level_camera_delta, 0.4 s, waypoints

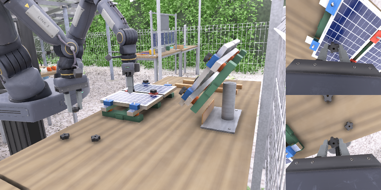R -275 265 763, 0 100 -1, -74 -1 -67, 31. L -66 241 912, 0 100 0, 8 0 100, 31. Base. Camera 362, -2 29 96, 100 5 0

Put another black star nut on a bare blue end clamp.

R559459585500440500470 L572483587500428501470 B500500500
